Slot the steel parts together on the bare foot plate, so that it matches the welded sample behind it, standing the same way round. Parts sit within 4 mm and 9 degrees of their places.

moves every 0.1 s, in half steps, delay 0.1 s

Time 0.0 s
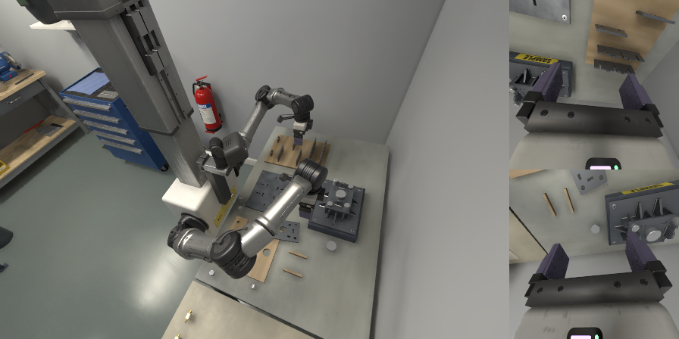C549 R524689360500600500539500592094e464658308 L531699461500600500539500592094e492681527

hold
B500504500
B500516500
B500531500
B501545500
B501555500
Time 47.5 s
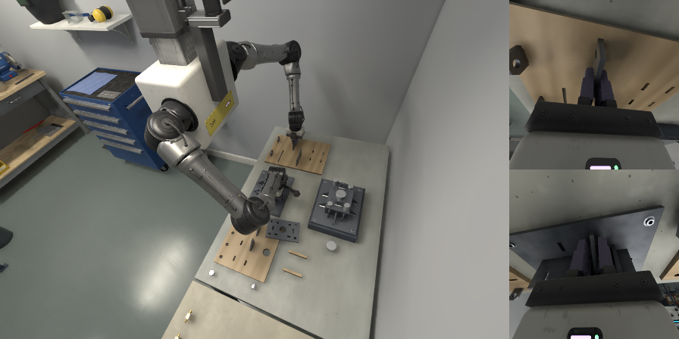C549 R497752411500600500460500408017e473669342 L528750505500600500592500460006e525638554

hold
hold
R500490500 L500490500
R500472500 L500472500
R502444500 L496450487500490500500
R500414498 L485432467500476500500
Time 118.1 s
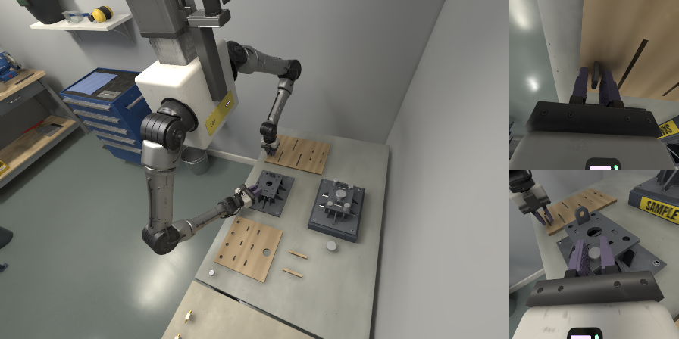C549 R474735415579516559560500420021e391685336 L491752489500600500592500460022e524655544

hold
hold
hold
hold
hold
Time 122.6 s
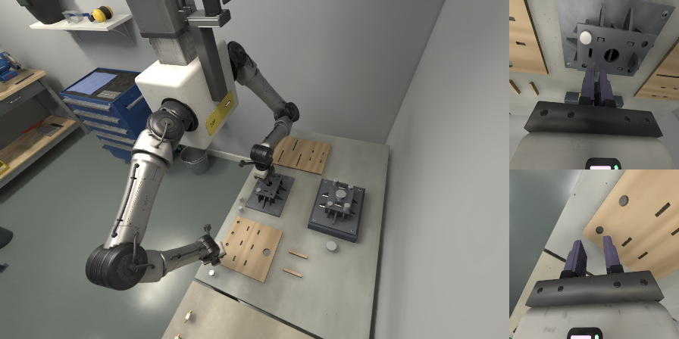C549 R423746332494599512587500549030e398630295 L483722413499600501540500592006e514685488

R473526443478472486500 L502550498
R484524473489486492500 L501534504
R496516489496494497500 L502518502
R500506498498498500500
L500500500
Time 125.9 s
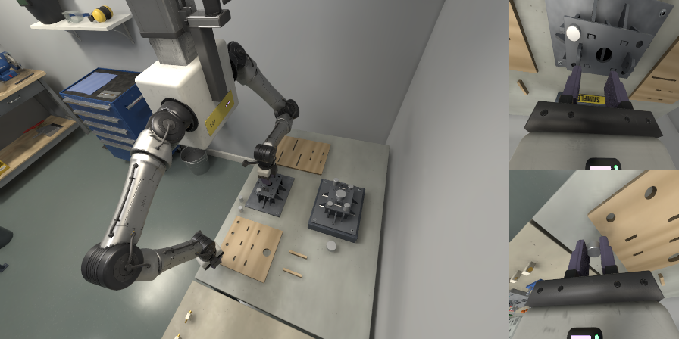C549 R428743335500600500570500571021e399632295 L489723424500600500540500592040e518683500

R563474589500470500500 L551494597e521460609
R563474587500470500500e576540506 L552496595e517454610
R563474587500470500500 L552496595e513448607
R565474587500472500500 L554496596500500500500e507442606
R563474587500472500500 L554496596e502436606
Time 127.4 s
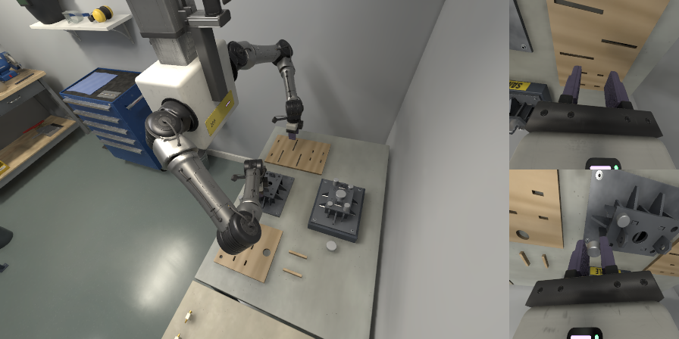C549 R478723404500600500497500600021e472655326 L525722489500600500540500592040e515640562

R561474587500470500500e578490581 L500502502
R563472587500472498500e572486582
R561476587500472498500e566484583
R562480585500472500500
R552504571500476500500
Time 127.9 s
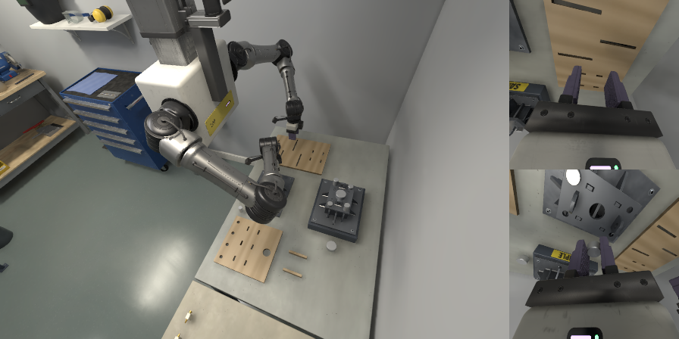C549 R495716427500600500471500596021e491652348 L524722489500600501540499592040e515641562

R535538546500484500500
R515562523502492500500
R503570507
R500564500500500498500
R500548500
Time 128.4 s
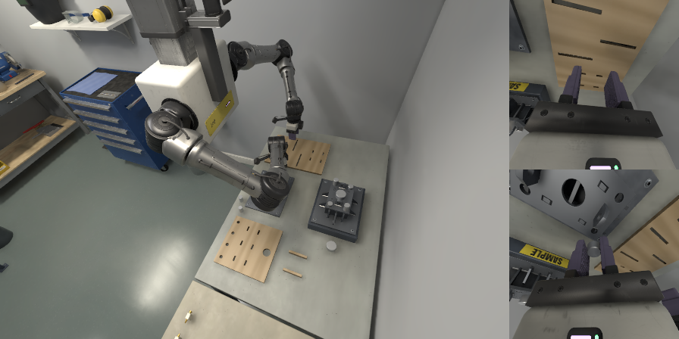C549 R500730434500600500463500593021e490659357 L524722489500600501540500592040e515641562

R500526500e497506508
R500510498
hold
hold
hold
hold
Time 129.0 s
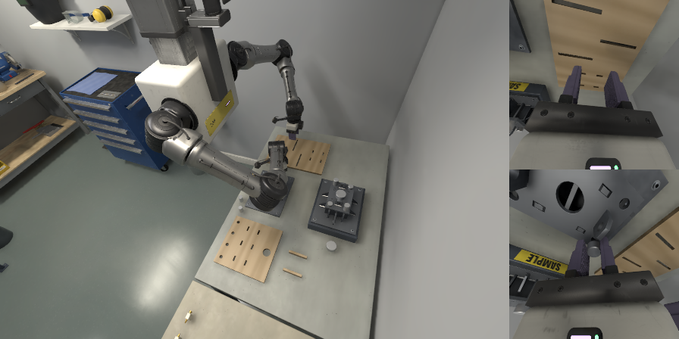C549 R499734434500600500463500593021e490660358 L524722489500600500540500592040e515640562

R500506500
R500512500
R500516502500498500500
R500516500
R500514500
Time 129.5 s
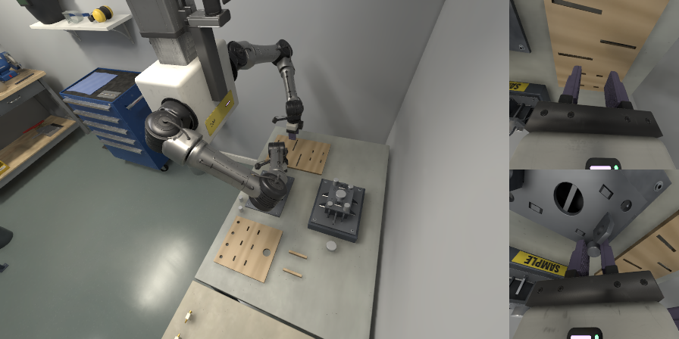C549 R500737434500600500462500593021e489661359 L524722489500600501540500592040e515640562

R498510500
R500506500
R500502500
hold
hold
R500500500500500502539
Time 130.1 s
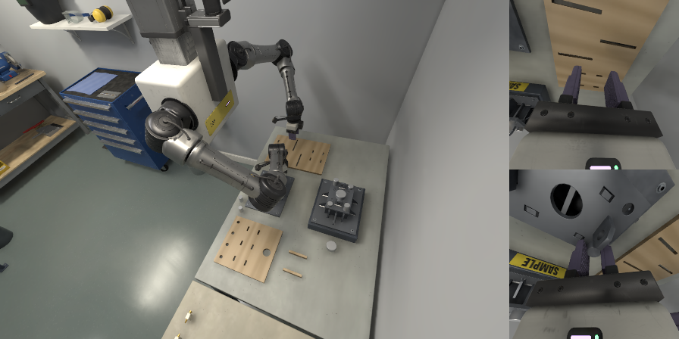C549 R499738434500600500463500593021e488662359 L524722489500600500540500592040e515640562

hold
hold
hold
hold
hold
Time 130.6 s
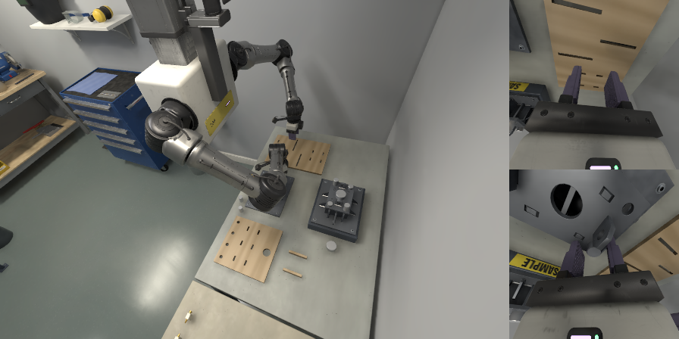C549 R499738434499600500463500593046e489662359 L524722489500600500540500592040e515640562

hold
hold
R500490500 L493502493
R500474500 L481504481500504500500
R503450492 L462508460500508500500
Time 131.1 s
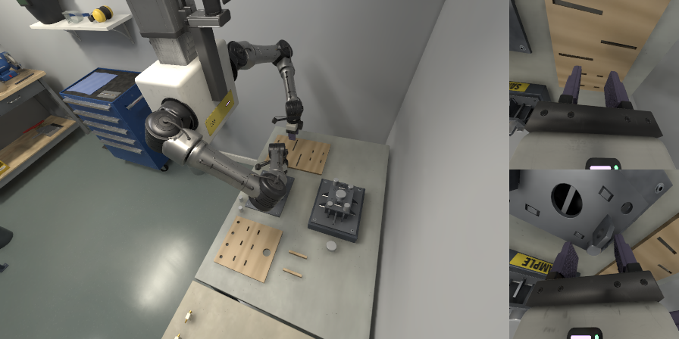C549 R499736434499600500462500593060e489661358 L523723488500600500541500591040e515642561

R509426483 L441514440500512500500
R520434461500498500500e515450456 L427518426498514500500
R537470431500494500500 L423518421500514500500
R548502412500492500500 L421518421500514500500
R551516405500492500500 L421520421500514500500e502576423
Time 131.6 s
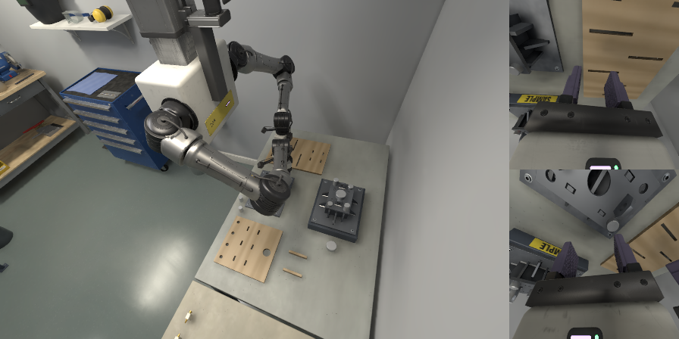C549 R507725421499600500459500591060e490651346 L505727469500600500551500586040e516660547

R551520405500492500500 L421520423500516502500e499574419
R553522407500492500500 L423518423500516500500e491574414
R553520407500492500500 L421518423500514500500e484572410
R551520407500492500500 L421518423500514500500
R551522405500492498500 L421518421500516500500
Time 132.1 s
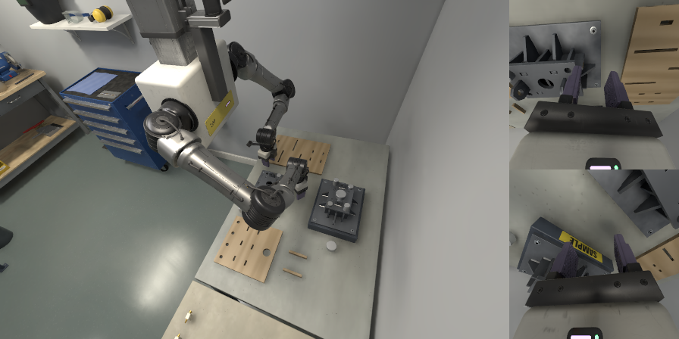C549 R520730396499600500453499588060e485646333 L484732449500600500562500578040e514679525

R553522407498492498500 L421518421500516500500
R551520407498492500500e491488480 L421518423500516502500e467548404
R553520407500492500500e492490485 L423518423500514502500e462540405
R553520405500492500500 L423518423500514500500e458534404
R549522407500492500500 L419518422498516500500
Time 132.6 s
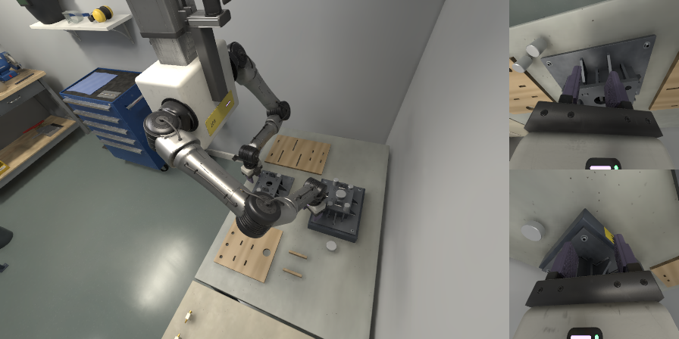C549 R534736371499600500446499584060e482644328 L463737428500600501573500569040e504691499

R551522409500492498500 L425520425498514500500
R553520409500492498500 L434524433500512500500
R548526414498492500500 L451526450500510500500
R542536428498494500500 L472528473
R530540452500496498500 L489522492
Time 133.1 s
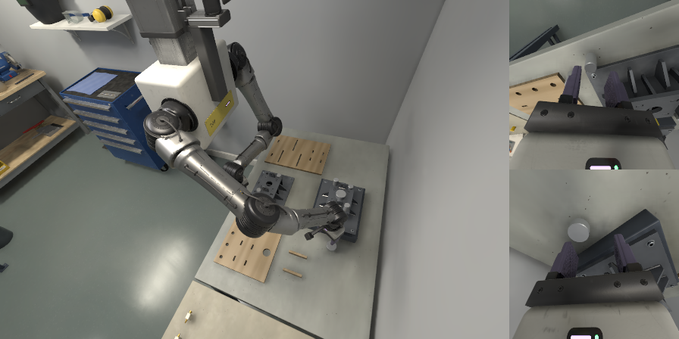C549 R547743348499600500440500580060e482649333 L448743413500600500579500561040e492696482

R516536476 L498510500
R505524493
R502510500498498500500
hold
R500500500 L500500500500502500500
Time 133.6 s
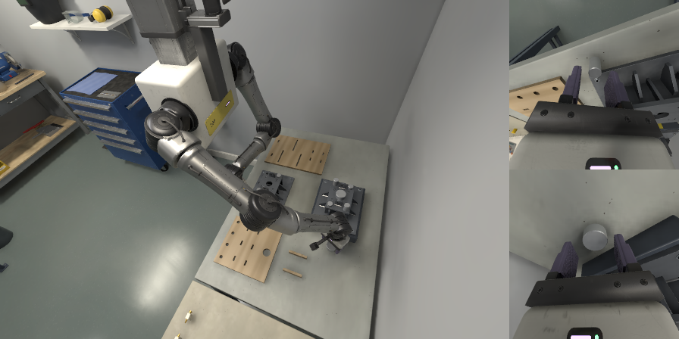C549 R549748345500600500439500579060e483654338 L448745413500600500579500561040e492696482

L500500500
hold
hold
L502510500e506498499
L502522502
L502532502
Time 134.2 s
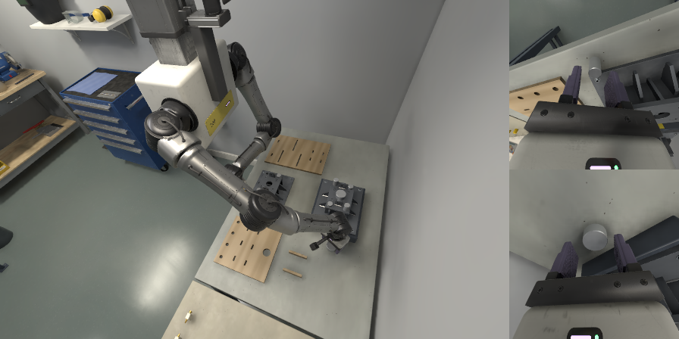C549 R549748345500600500439500579060e483654338 L448746413500600500580500560040e492696481

L498536502
L498528500
L500518498
hold
L500502500
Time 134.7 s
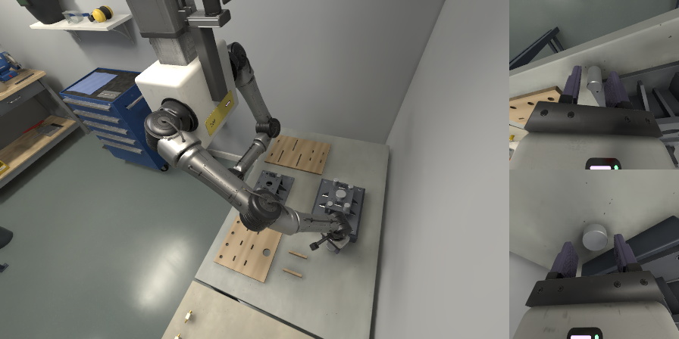C549 R549748345500600500439500579060e483654338 L448753413500600500580500560040e491697482

hold
hold
L500500500500500502460
hold
hold
hold
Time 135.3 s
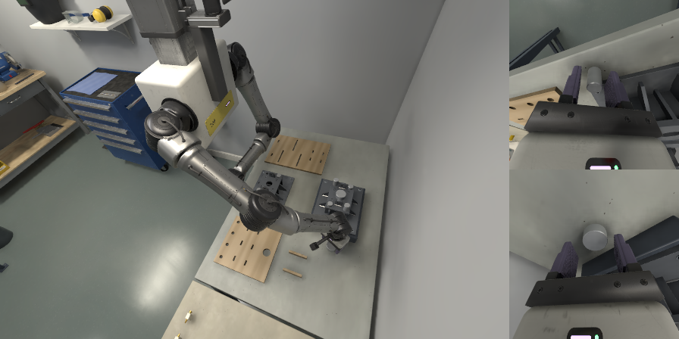C549 R549748345500600500439500579060e483654338 L448753413499600500580501560039e491697482

hold
hold
hold
hold
L500492500
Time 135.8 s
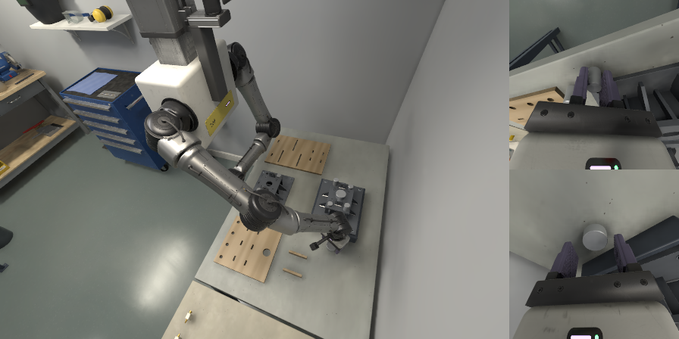C549 R549748345500600500439500579060e483654338 L448753413499600500580501560021e491697482

L500476500
L506450499
L514424498e525490496
L535414495e539484494
L562424492e549480496
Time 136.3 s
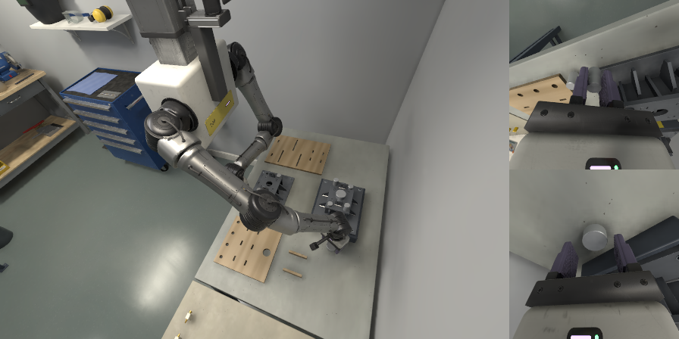C549 R549748345500600500439500579060e483654338 L451739412499600500580501560021e496695481

L583436489e557476501
L591444488e559472501
L593448486e558468503
L593448486e556466503
L591458488
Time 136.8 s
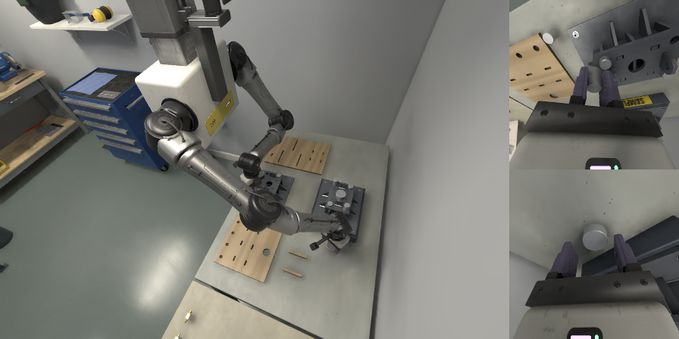C549 R549748345500600500439500579060e483654338 L474723409499600500580501560021e511687482

L587478489
L566508492
L533542495
L509554497
L500544500
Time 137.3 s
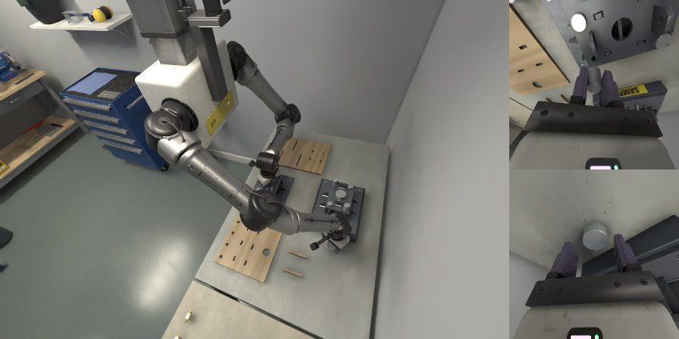C549 R549748345500600500439500579060e483654338 L488728407499600500580500560021e516684484

L500524500
hold
L500502500
L500500500
hold
hold
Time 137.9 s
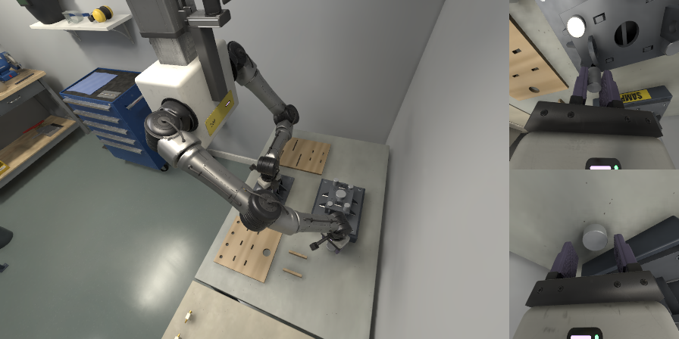C549 R549748345500600500439500579060e483654338 L488731407499600500580501560021e515685485

R500516502 L500506500
R498530502 L500512500
R497534504 L500516502
R500524500 L500516502500502500500
R500512500 L500512500
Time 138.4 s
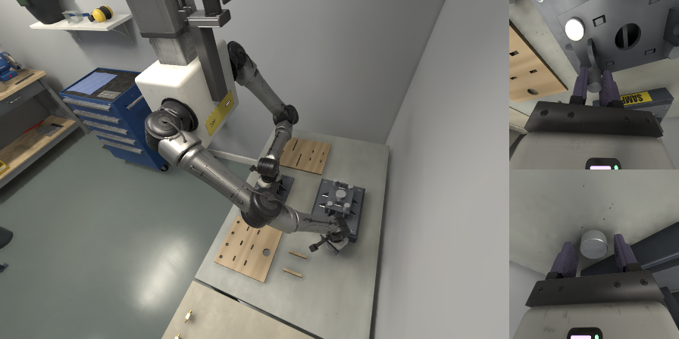C549 R549754345500600500439500579060e484658343 L488734408499600500580500560021e514685485

R500504500 L500508500
R500500498 L500504498
hold
L500500500
hold
R500500500500502500460 L500500500500500500519
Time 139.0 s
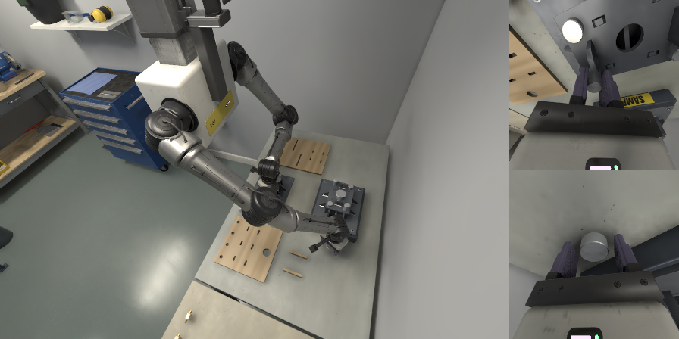C549 R549754345500600500439500579060e484659344 L488735408499600500580500560021e514686485

R500500500500502500460
R500500500500500500460
hold
R500500500500500500460
R500500500500500500460
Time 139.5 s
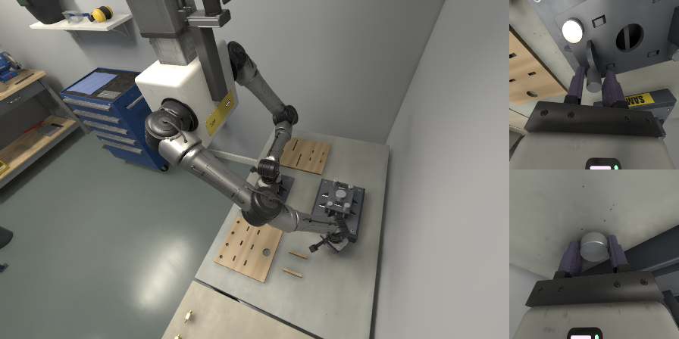C549 R549754345500600500440500580041e484659344 L488735408499600500580500560040e514686485

R500500500500500500490
R500500500500500500490
R500498500500500500490 L500498500
R500482500 L500482500
R498462502e498466459 L501462504e516490499
R490436513e494444434 L509438518
R477422531e487436427 L520426538
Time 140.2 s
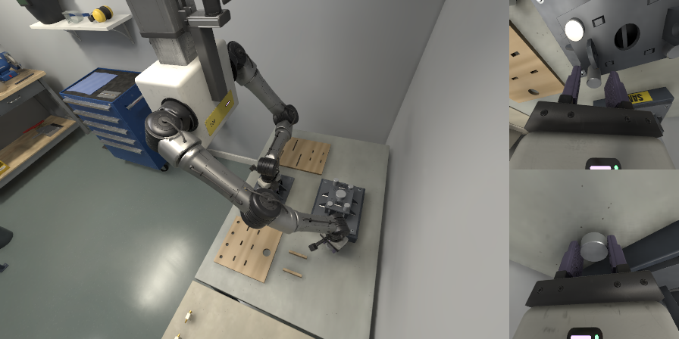C549 R548750346500600500440500580041e483652336 L488730408499600500580501560040e517684486

R456436558e484446437 L530448569
R441458578e486464457 L540478593
R431474588e488476472 L546496606
R431476588e493482483 L548498607
R432476584e499490492 L547498603
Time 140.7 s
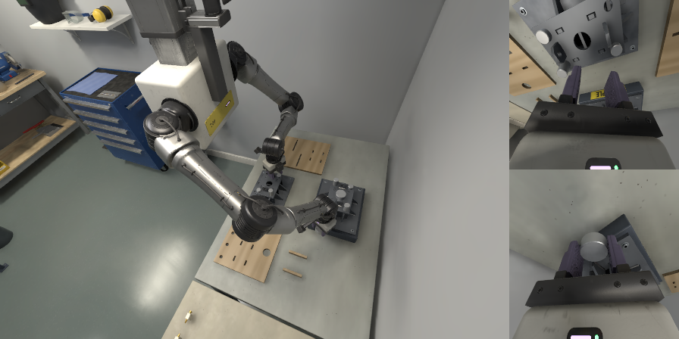C549 R535737363500600500440501580041e480643325 L498720429499600500580501560040e523676510

R432476586e499496496 L544498604
R434476587e504500503 L546498605
R434478587e507504509 L546498605
R434478587e510508516 L547498603
R432478586e511512520 L547498603
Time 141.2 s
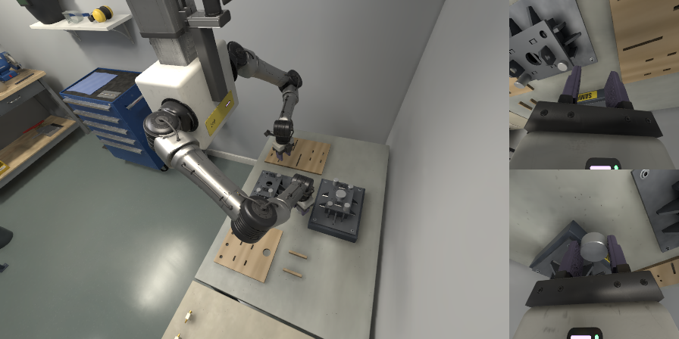C549 R517731385500600500440500580041e481643326 L510720457499600500580501560040e523661539

R432478584e514514527 L547498603
R434476585e517518533 L547498603
R434476585e518522537 L544502596
R434478585e519526544 L537506585
R434480583e518528551 L525512559
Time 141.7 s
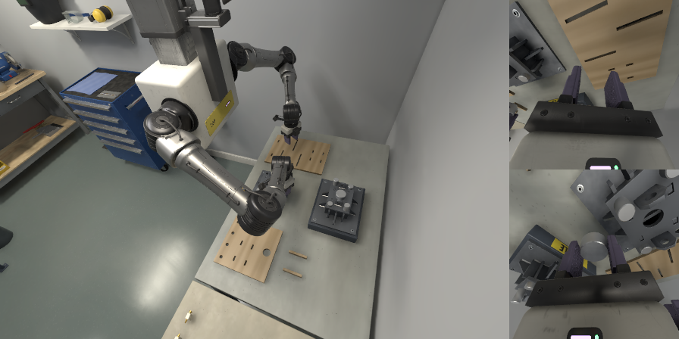C549 R499725408500600500440500580041e485648335 L522720483499600500580501560040e516642560

R437488579e516532555 L513516532
R450514561e506540552 L504512511
R465542541e496542540
R485546520502502500500e492532525
R495532505
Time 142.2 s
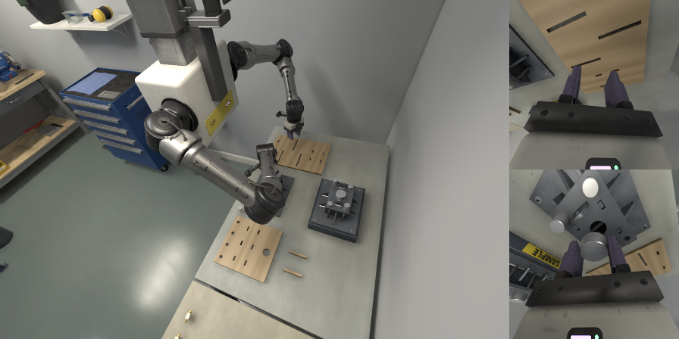C549 R486729424500600500440500580041e486658346 L524722489499600500580500560040e515640562

R502516498500500500500
R500504500
hold
hold
hold
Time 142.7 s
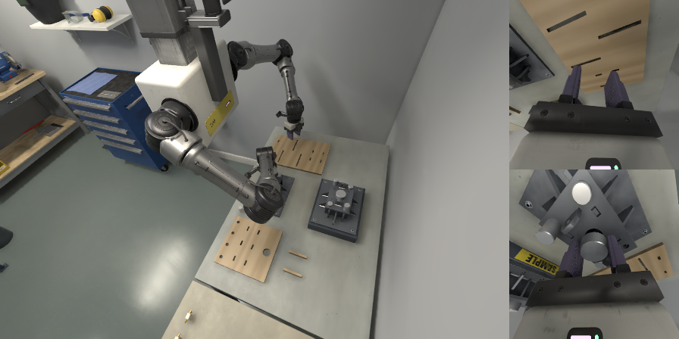C549 R486732424500600500440500580041e485659347 L525722489499600500580500560040e515640562

R500504500
R502510500
R500514500
R500514500
R500512500
R500510500
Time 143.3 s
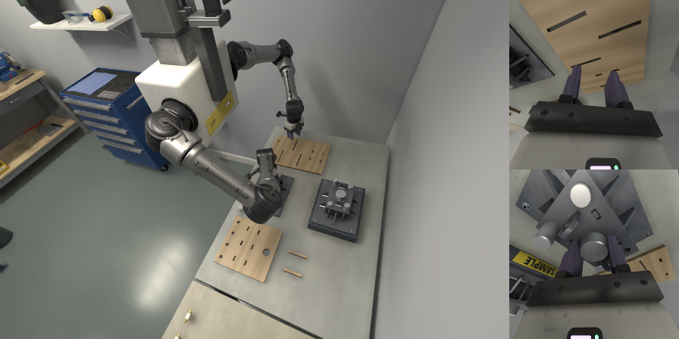C549 R486735424500600500440500580041e484661348 L525722489499600500580500560040e515640562

hold
hold
hold
R500500500500500500515
hold
hold
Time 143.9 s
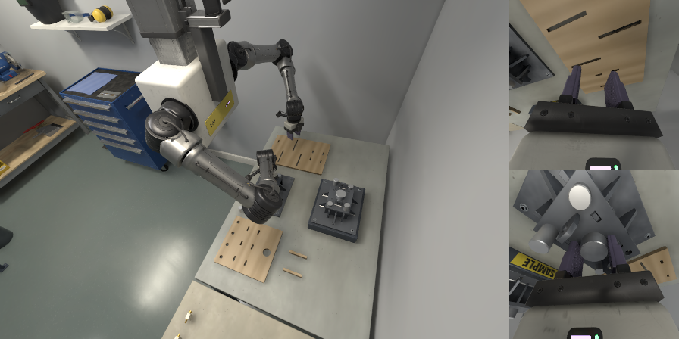C549 R486737424500600500440500580043e484661348 L525722489499600500580500560040e515640562

hold
hold
hold
R500492498
R500478498
R500454498
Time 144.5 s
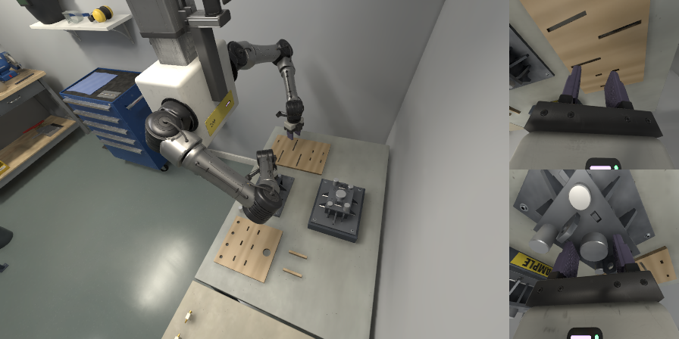C549 R486735424500600500440500580056e485660347 L525722489499600500580500560040e515640562

R498428498
R480432487500496500500e514462478
R453466466500490500500e495476465
R431504451500486500500
R423530447500484502500
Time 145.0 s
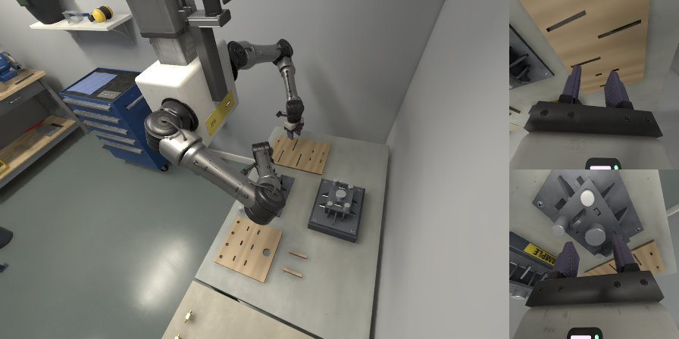C549 R480723419500600500436500577056e484654339 L525722489499600500580500560040e515640562

R423542447500484502500
R425544448500486500500
R423544447500486500500e425536450
R425544448500484500500e396548443
R429546452500486500500e385548447
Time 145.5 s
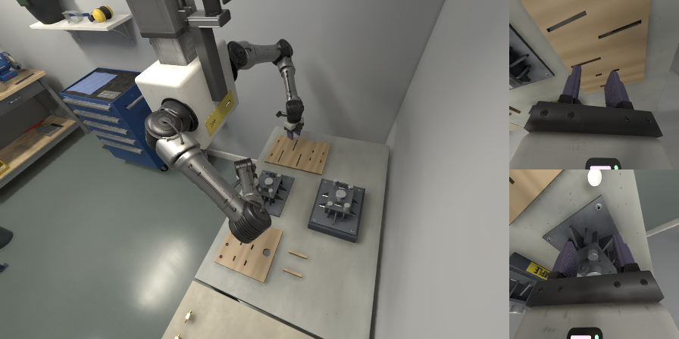C549 R460734405500600500426500568056e466663327 L525722489499600500580500560040e515640562

R442546458500488500500e405534461
R460542471500492500500e431524477
R480532485e455516491
R493520495e474512498
R498510498
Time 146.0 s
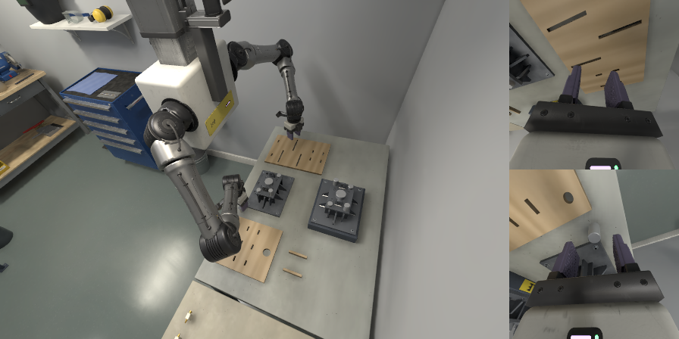C549 R448744397500600500421499562056e449669321 L525722489499600500580500560040e515640562

hold
R500500500
hold
hold
hold
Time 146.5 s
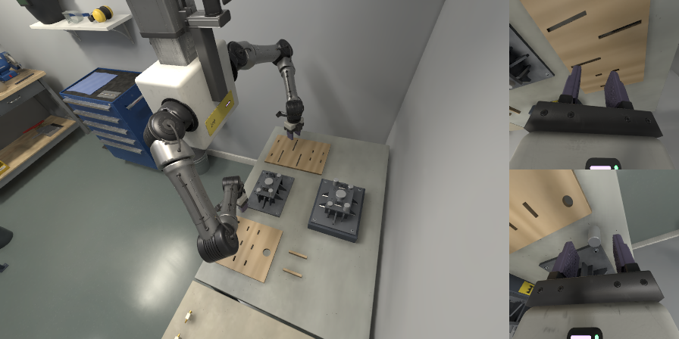C549 R448745397500600500421499562056e449669321 L525722489499600500580500560040e515640562

R500510500498498500484
R502522502
R502532502
R500536502
R500528500
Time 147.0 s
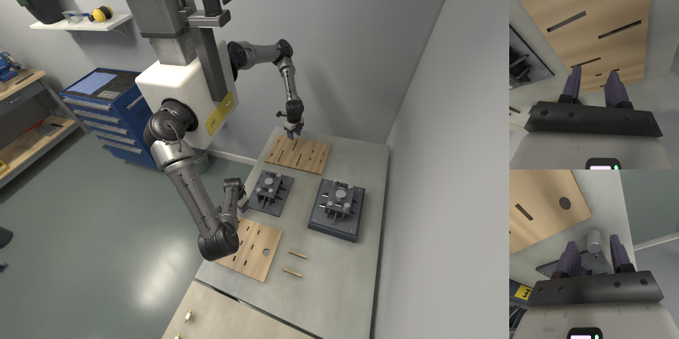C549 R448751398500600500421500561040e448672323 L525722489499600500580500560040e515640562

R500518500
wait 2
R500500500
hold
R500500500500500500460
hold
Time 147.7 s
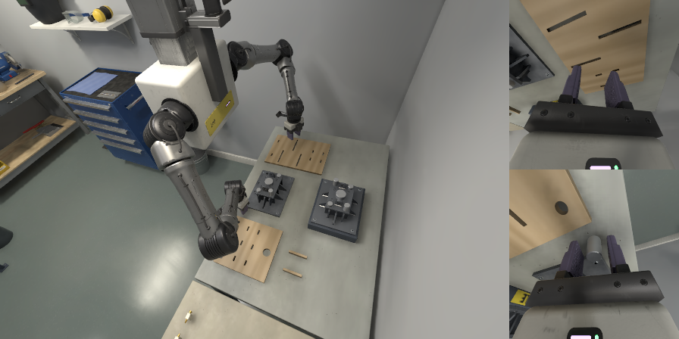C549 R448753398500600500421500561040e448673324 L525722489499600500580500560040e515640562

hold
hold
hold
hold
R500498500
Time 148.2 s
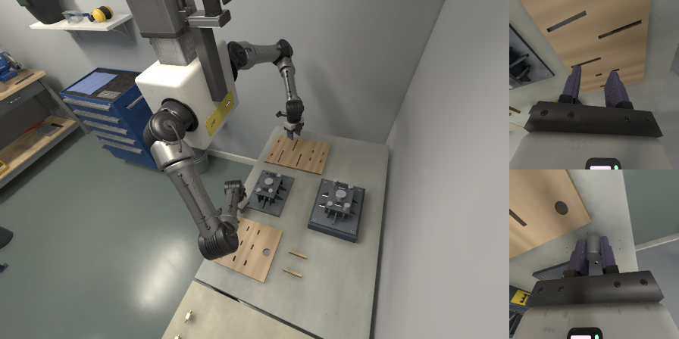C549 R448753398500600500421500561021e448673324 L525722489499600500580500560040e515640562

R500482500
R504462503500498500500
R516438517500484500500e536480502
R531424537500468500500e570476519
R551432561500450500500e598478546
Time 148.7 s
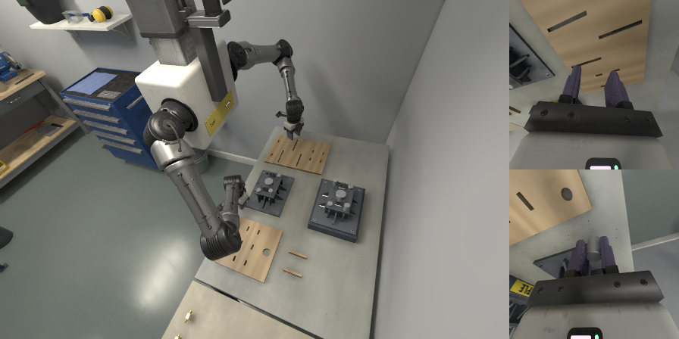C549 R451741401500600500414500552021e455669324 L524722489499600500580500560040e515640562

R561448574500436500500e612478570
R566458581500430500500e614470583
R568460580500430500500e608460586
R568460580500432500500e599452589
R566460581500432500500
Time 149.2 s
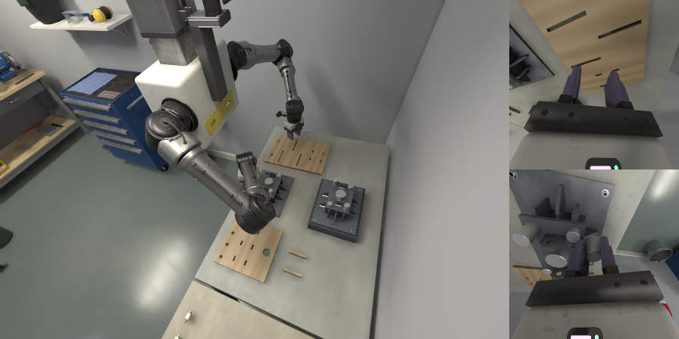C549 R469730422500600500400500493021e484660345 L525722489499600500580500560040e515640562

R566460581500432500500
R565466577500434500500
R555496563500444500500
R539526547500458500500
R518538525500478500500
